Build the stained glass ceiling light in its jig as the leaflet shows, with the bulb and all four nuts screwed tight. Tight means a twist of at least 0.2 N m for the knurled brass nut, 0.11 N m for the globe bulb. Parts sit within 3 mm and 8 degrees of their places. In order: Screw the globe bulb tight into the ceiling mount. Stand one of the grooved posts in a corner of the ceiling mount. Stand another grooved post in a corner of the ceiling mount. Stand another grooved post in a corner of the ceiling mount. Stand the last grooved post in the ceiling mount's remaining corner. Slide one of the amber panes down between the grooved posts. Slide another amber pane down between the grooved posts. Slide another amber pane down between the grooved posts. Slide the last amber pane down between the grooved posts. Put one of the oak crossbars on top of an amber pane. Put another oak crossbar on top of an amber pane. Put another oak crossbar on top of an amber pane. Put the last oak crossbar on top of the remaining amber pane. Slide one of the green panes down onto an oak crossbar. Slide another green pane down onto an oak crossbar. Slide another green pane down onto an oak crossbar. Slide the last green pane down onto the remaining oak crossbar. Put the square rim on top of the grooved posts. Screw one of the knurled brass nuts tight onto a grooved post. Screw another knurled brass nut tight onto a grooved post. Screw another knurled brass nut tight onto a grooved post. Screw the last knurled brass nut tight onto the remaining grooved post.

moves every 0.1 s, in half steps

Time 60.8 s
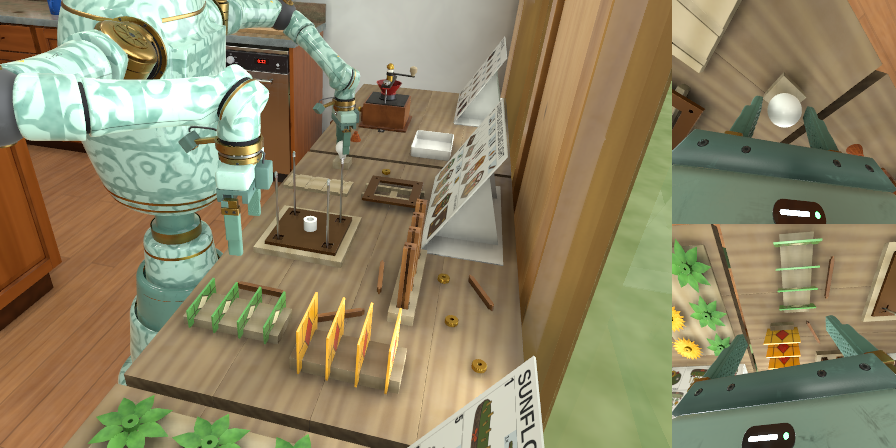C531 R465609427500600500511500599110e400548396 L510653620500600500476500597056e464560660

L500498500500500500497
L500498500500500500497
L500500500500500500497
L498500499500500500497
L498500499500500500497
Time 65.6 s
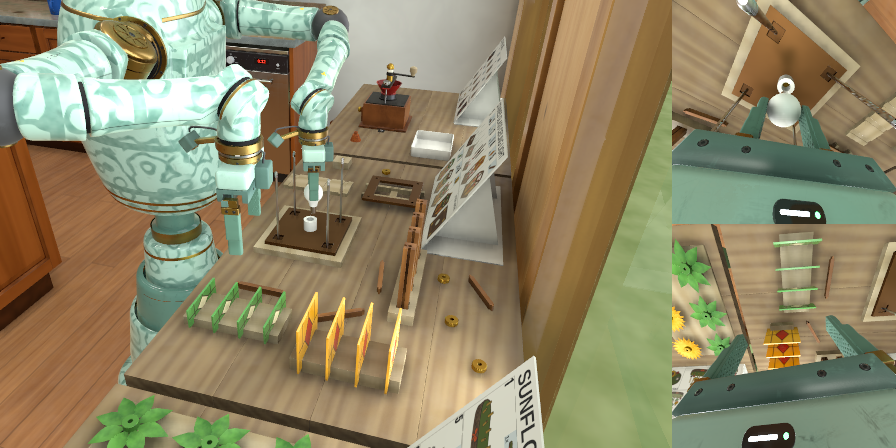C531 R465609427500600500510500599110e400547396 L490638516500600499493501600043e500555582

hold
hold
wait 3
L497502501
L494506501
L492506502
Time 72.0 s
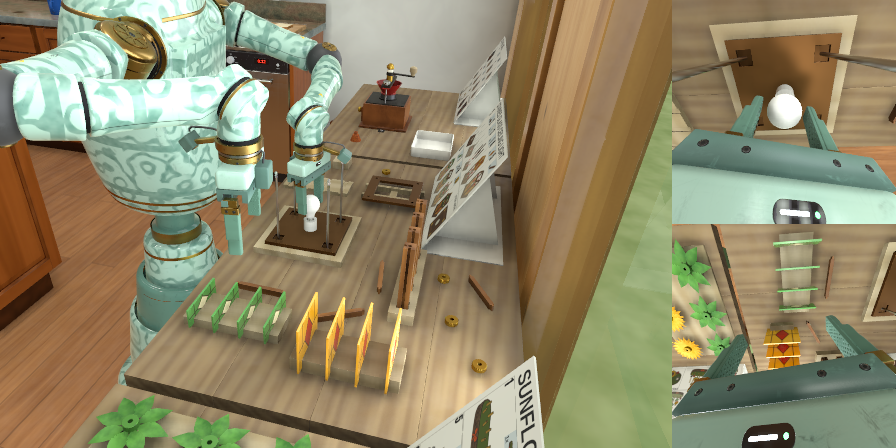C531 R465609427500600500511500599110e400548396 L489646516501600501455501410057e497577586

L498498499499390502500
L500500500499390502500
L500500500498388499500
L499498502498388499500
L499498502497390501500
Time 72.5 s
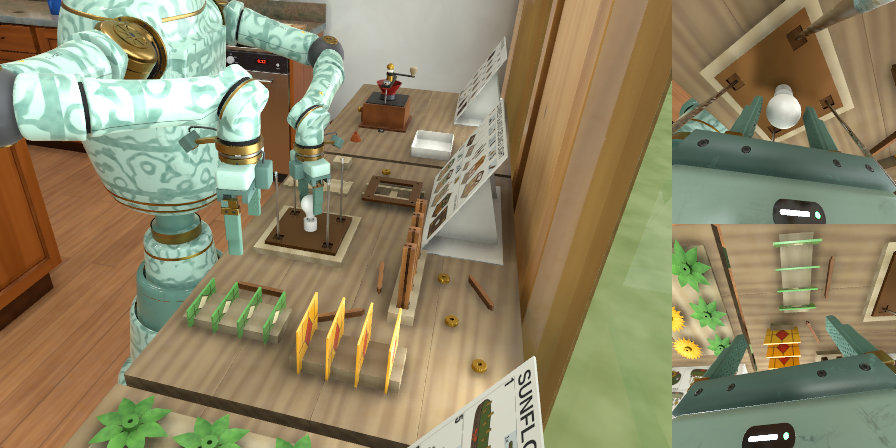C531 R465609427500600500511500599110e400548396 L489646516500600501557500418057e498572584

L499500502497390501500
L500500500499390502500
L498498499499390502500e502492497
L500498500498390499500
L500500500498398499500
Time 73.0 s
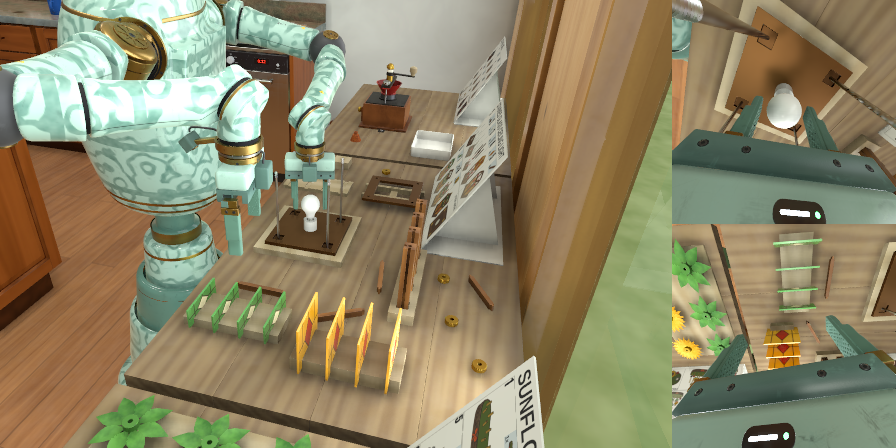C531 R465609427500600500511500599110e400548396 L489646516500600501600500510057e499569583

L499500502499436502500
L499498502500478500497
hold
L500500500500500500497
hold
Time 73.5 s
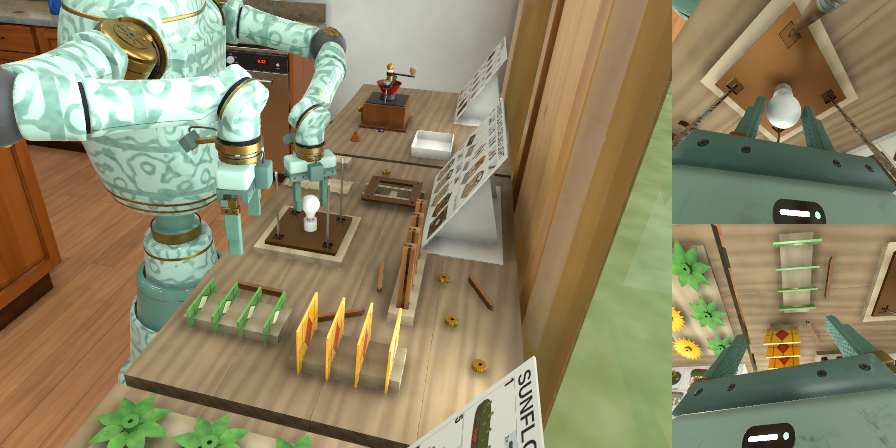C531 R465609427500600500511500599110e400548396 L489646516500600501593500538051e499568583

L500500500500502500497
hold
L497498501500500500497
hold
L500500500500500500497
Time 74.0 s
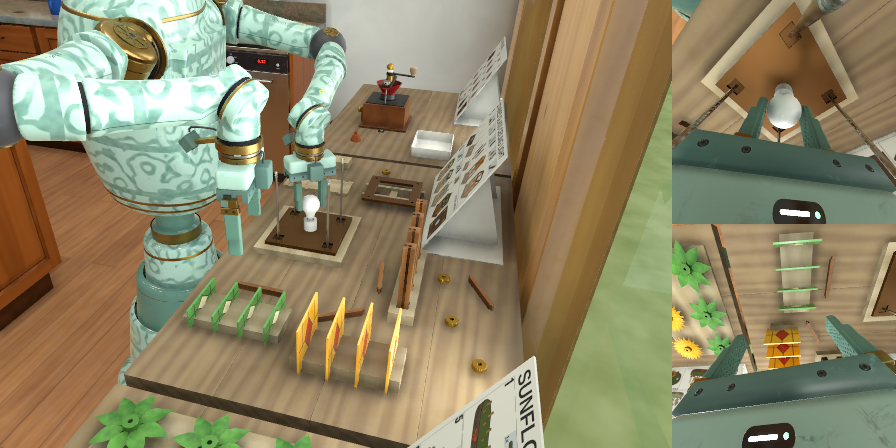C531 R465609427500600500511500599110e400548396 L488646516500600501593500537045e499568583

hold
L500500500500500500497
hold
L500500500500508500497
L500500500500548500500
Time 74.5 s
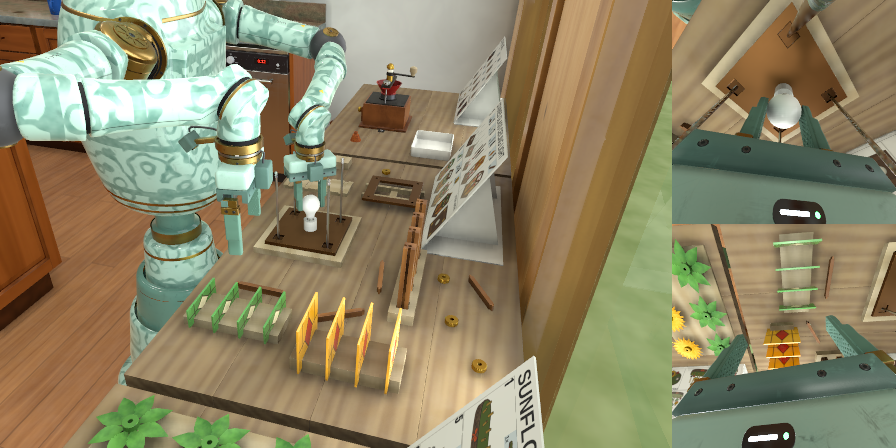C531 R465609427500600500511500599110e400548396 L488646516499600501595500530044e499568583

L500500500500590500500
L500500500503606499497
L500500500503610499500
L500500500503610499500
L500500500502610501500
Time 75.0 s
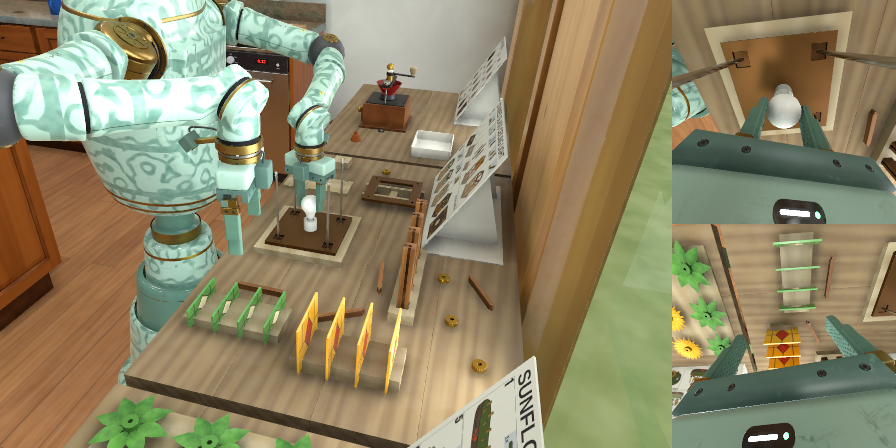C531 R465609427500600500510500599110e400548396 L489646516500600501575501434044e498571584

L500500500502612501500
L500500500502610501500
L500500500503610499500
L500500500503612499500
L500500500503612499500
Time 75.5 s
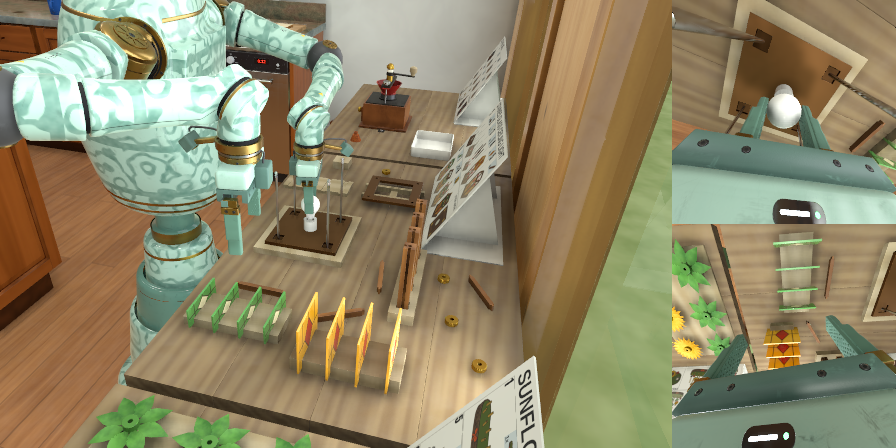C531 R465609427500600500511500599110e400548396 L489646516501600500479500402044e497576585

L499500502503612499500
L499500502504612498500
L499500502506610499500e493518500
L499500502506610499500
L499502502503610499500
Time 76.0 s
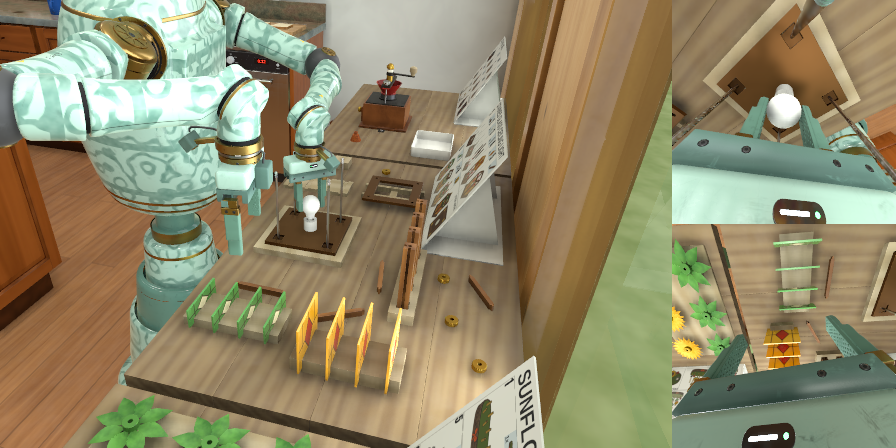C531 R465609427500600500511500599110e400548396 L488646516500600500404500472044e495580586

L499502502501610498500
L499502502501604498500
L499500502501564498500
L499500502501522498500
hold
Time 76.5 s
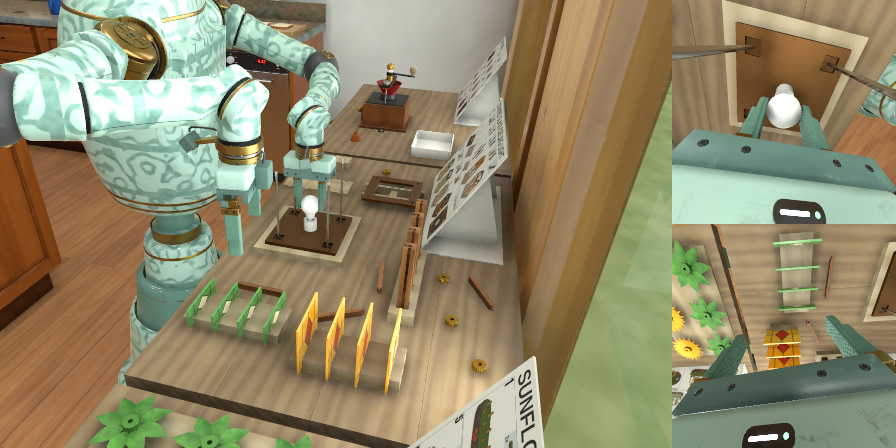C531 R465609427500600500511500599110e400548396 L488646516500600500405500532044e495582587

hold
L499500502500498500513
hold
hold
L500500500
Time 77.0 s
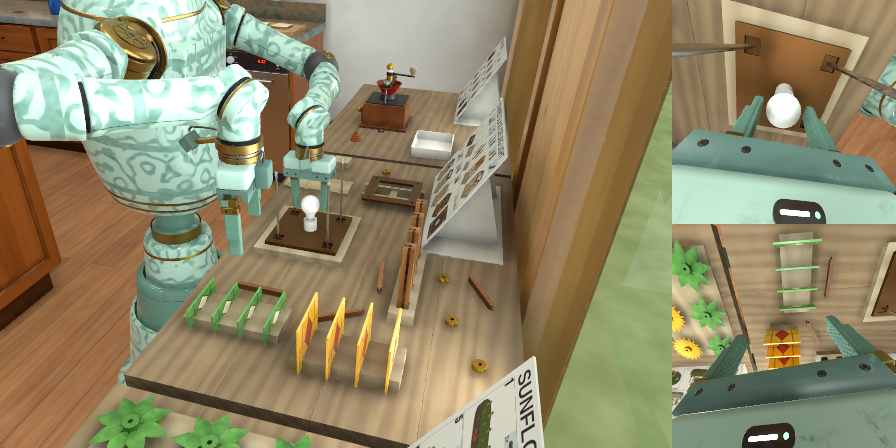C531 R465609427500600500510500599110e400548396 L488647516500600500405500531057e495582587

L500500500501492498500
L500500500498454499500
L500498500498414499500
L500498500498394499500
L500500500497390501500
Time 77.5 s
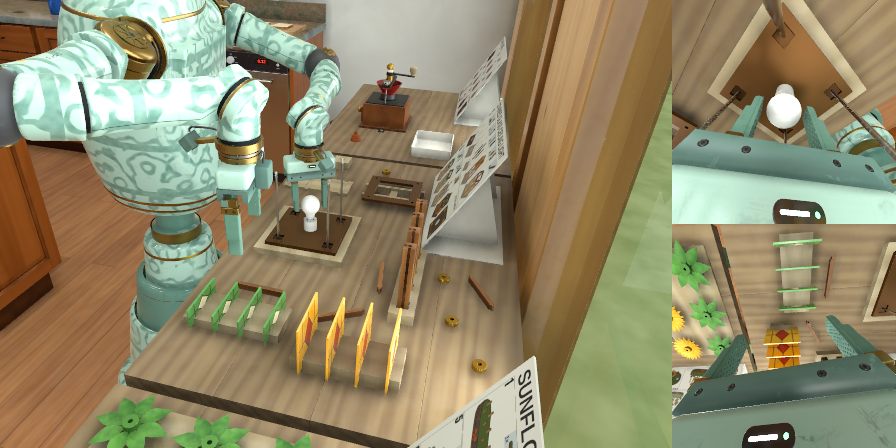C531 R465609427500600500511500599110e400548396 L488647516501600500406501466057e495580586

L500500500497392501500
L500498500500394500500
L497498501500392500500
L497498501497392501500
L500498500497392501500
